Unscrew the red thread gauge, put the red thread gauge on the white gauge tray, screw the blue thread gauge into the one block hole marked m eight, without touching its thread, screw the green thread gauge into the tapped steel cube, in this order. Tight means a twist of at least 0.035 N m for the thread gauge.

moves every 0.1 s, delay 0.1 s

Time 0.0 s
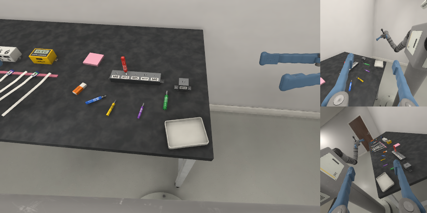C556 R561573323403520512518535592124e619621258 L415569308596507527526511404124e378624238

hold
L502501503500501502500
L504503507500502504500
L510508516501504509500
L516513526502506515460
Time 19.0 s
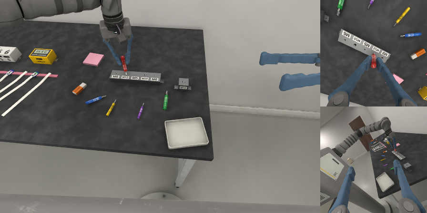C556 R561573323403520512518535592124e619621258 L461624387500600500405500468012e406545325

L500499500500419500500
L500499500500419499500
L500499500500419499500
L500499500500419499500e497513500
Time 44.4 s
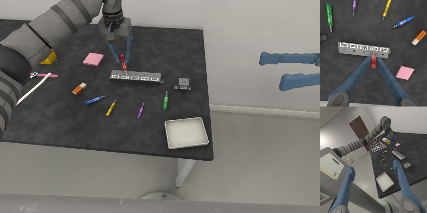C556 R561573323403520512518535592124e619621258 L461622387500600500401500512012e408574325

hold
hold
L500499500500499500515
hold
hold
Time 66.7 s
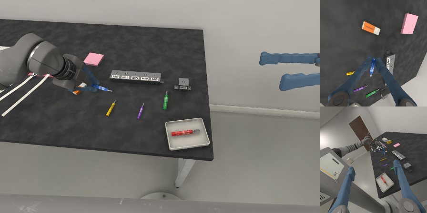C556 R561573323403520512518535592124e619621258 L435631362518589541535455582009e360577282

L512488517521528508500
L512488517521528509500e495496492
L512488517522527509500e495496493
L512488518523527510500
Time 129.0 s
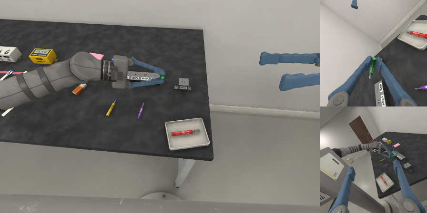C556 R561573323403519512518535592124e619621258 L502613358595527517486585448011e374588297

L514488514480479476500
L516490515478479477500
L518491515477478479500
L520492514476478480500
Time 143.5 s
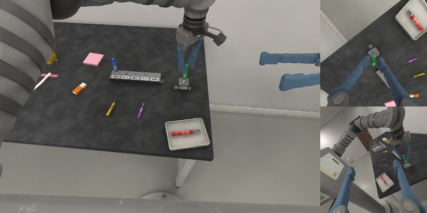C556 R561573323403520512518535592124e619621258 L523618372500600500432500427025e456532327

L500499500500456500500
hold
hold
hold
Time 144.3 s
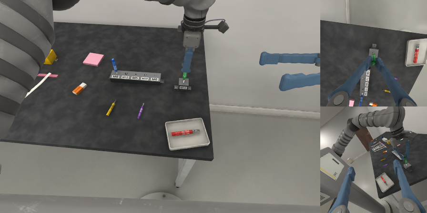C556 R561573323403520512518535592124e619621258 L523618372500600500484500401011e458528326

L500500500500573500500e488519507
L500500500500578500500e488522508
L500500500500580500500e488524507
L500500500499581500500e489525507
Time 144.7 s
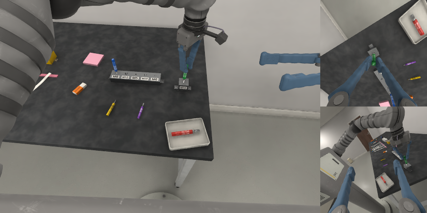C556 R561573323403520512518535592124e619621258 L523618371500600500424500436011e455533328

L500500500499581500500e491525506
L500500500499581500500e492525505
L500500500499581500500e493524504
L500500500500581500500e495524503
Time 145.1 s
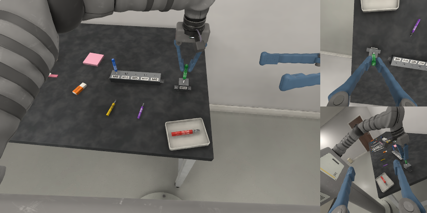C556 R561573323403520512518535592124e619621258 L523618371500600500402500519011e452541330

L500500500500581500500e496524503
L500500500499581500500e497524502
L500500500499581500500e498524501
L500500500499581500500e499523501
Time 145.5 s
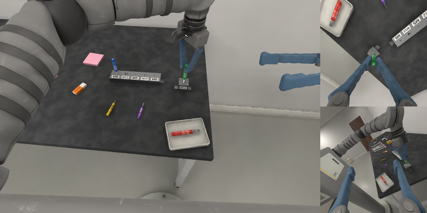C556 R561573323403520512518535592124e619621258 L523618371500600500454500589011e450549331

L500500500500581500500
L500500500500581500500
L500500500500581500500
L500500500500581500500
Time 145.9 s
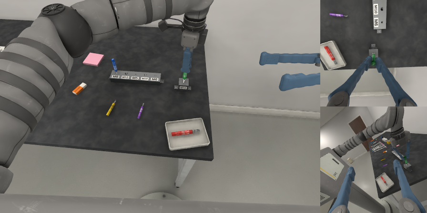C556 R561573323403520512518535592124e619621258 L523618371500600500541500591011e450556331

L500500500500581500500
L500500500499581500500
L500500500499581500500
L500500500499582500500
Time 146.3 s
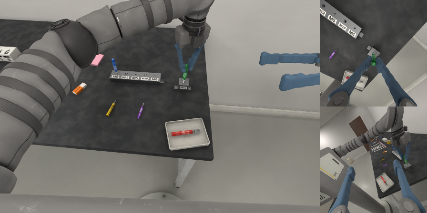C556 R561573323403520512518535592124e619621258 L523618371500600500597500525011e451563331

L500500500500582500500
L500500500500581499500
L500500500500581499500
L500500500500581499500
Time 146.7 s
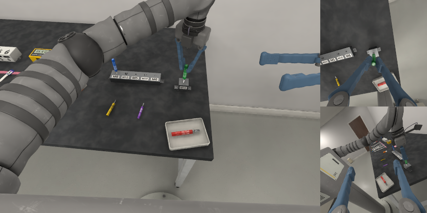C556 R561573323403520512518535592124e619621258 L523618371499600500580501440011e453570329

L500500500500581500500
L500500500500568500500
L500500500500544500500
hold
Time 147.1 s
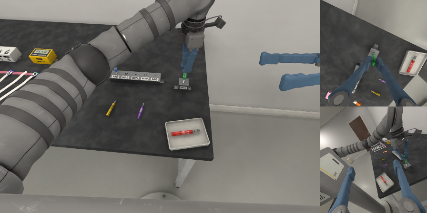C556 R561573323403520512518535592124e619621258 L523619371500600500506500400011e455576328

hold
hold
hold
hold
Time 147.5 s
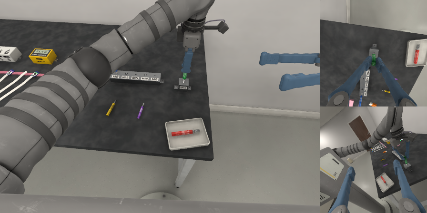C556 R561573323403520512518535592124e619621258 L523619372500600500487500401011e456577328

L500500500500500500514
hold
hold
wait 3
L500500500500487500500
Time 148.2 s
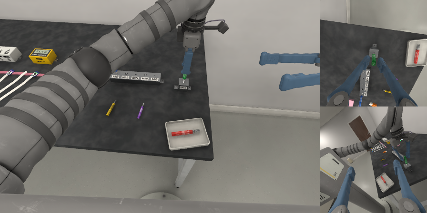C556 R561573323403520512518535592124e619621258 L523619372500600500487500401025e456577328

L500500500500463500500
L500500500500441500500
L500500500500427500500
L499500501500421500500
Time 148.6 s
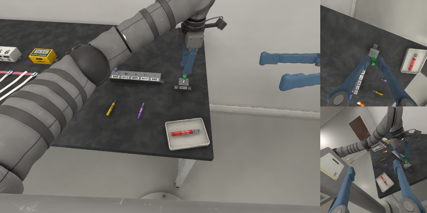C556 R561573323403520512518535592124e619621258 L523619371500600500517501402025e455575328

L500500500500419500500
L500500500500419500500
L500500500500419499500
L499500500500419499500
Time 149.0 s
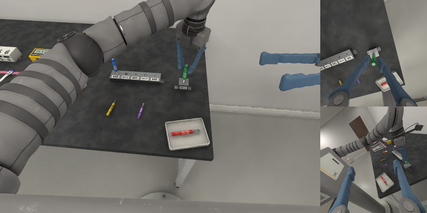C556 R561573323403520512518535592124e619621258 L523619372499600500587501450025e453568330

L500500500500419499500
L500500500500419500500
L500500500500419500500
L500499501500419500500
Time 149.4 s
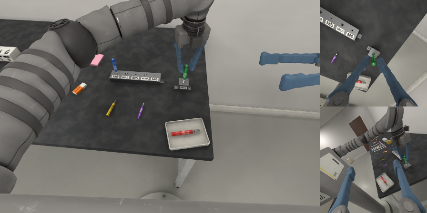C556 R561573323403520512518535592124e619621258 L523619371500600500593500537025e451562331

L499499500500419500500
L500500500500419499500
L500500500500418499500
L500500500500418499500
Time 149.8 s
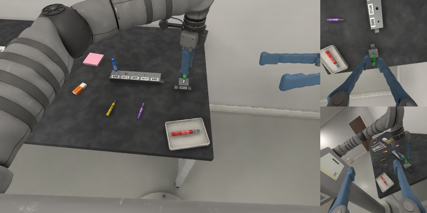C556 R561573323403520512518535592124e619621258 L523619371500600500529500596025e450555331

L500500500499419500500
L500499500499419500500
L500499500500419500500
L499500500500419500500
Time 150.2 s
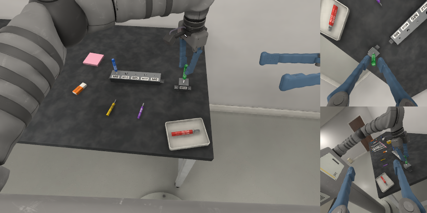C556 R561573323403520512518535592124e619621258 L523619372500600500443500582025e451548331

L499500500500419500500
L500500501500419500500
L500499500500419500500
L500500500500419500500e509474494
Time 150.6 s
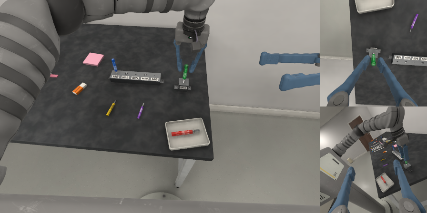C556 R561573323403520512518535592124e619621258 L523619372500600500400500507025e452541330

L500500500500419500500e510473493
L500500500500419499500e511474492
L500499500500419500500
L499499501500432500475
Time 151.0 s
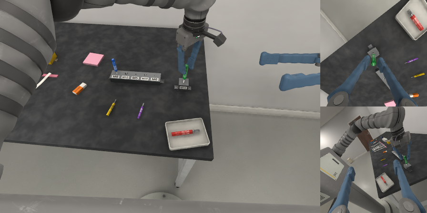C556 R561573323403520512518535592124e619621258 L523619371500600500432500427025e455533328

L500499501500456500500
hold
L500500500501492500500
hold
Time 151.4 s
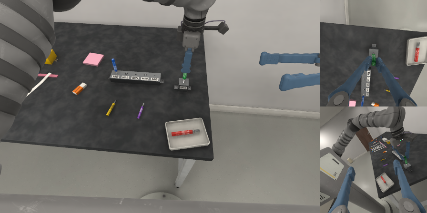C556 R561573323403520512518535592124e619621258 L523619372500600500485500401011e458528326

hold
L500500500500513500500
L500500500500537500500
L500500500500560500500
